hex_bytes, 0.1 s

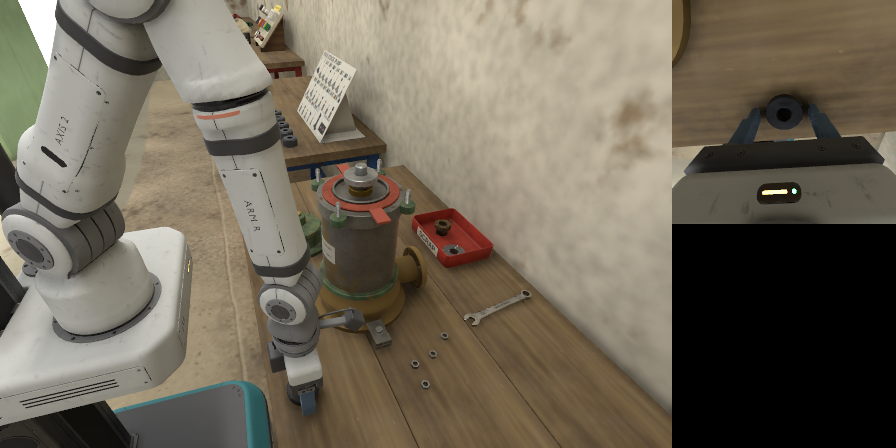R -65 567 336, 0 100 0, 29 0 -96, 69. Base. Camera 582, -1 58 82, 100 2 0

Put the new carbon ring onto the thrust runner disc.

8048088027FF8017F5BBA800800800
